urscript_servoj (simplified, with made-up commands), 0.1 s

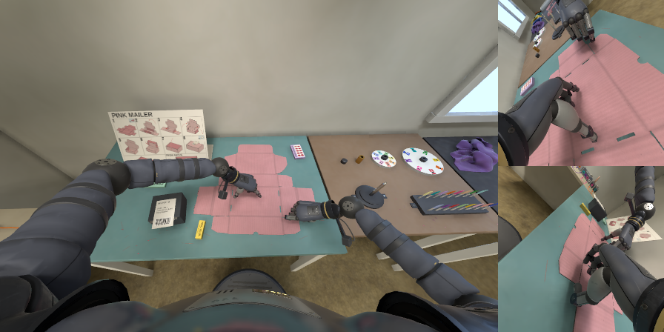R joints 3 47 -31 101 89 -53 -84, 383 -183 816, 17 19 -97, -1 98 19, 29, tips 16 16 107, 16 77 108, 6 44 74, -10 40 66, -22 39 60. L joints 64 27 -102 81 98 -34 -46, 483 20 823, 0 0 -100, -5 100 0, 69, tips 15 10 124, 15 -103 124, 6 -44 74, -10 -40 66, -22 -39 60. Torso joints 794. Base. Head 2 52. Camera 126 2 1499, 62 2 -79, 3 -100 0
right: servoj([0.0438, 0.8233, -0.5375, 1.7668, 1.5447, -0.9288, -1.4694])
right: rq_move(178)
right: set_thumb([0.016, 0.016, 0.107])
right: set_index([0.016, 0.077, 0.108])
right: set_middle([0.006, 0.044, 0.074])
right: set_ring([-0.010, 0.040, 0.066])
right: set_little([-0.022, 0.039, 0.060])
left: servoj([1.1214, 0.4701, -1.7743, 1.4069, 1.7064, -0.5886, -0.8004])
left: rq_move(72)
left: set_thumb([0.015, 0.010, 0.124])
left: set_index([0.015, -0.103, 0.124])
left: set_middle([0.006, -0.044, 0.074])
left: set_ring([-0.010, -0.040, 0.066])
left: set_little([-0.022, -0.039, 0.060])
set_torso([0.794])
set_base([0.000, 0.000, 0.0000])
set_head([0.0340, 0.9060])

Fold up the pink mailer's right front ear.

right: servoj([0.0440, 0.8226, -0.5383, 1.7659, 1.5435, -0.9280, -1.4702])
right: rq_move(179)
right: set_thumb([0.016, 0.017, 0.107])
right: set_index([0.016, 0.078, 0.108])
right: set_middle([0.006, 0.043, 0.074])
right: set_ring([-0.010, 0.040, 0.065])
left: servoj([1.0992, 0.4580, -1.7708, 1.3772, 1.7125, -0.5799, -0.8331])
left: rq_move(71)
left: set_index([0.015, -0.103, 0.125])
left: set_little([-0.021, -0.039, 0.060])
set_base([0.000, 0.000, 0.0002])
set_head([0.0321, 0.9058])
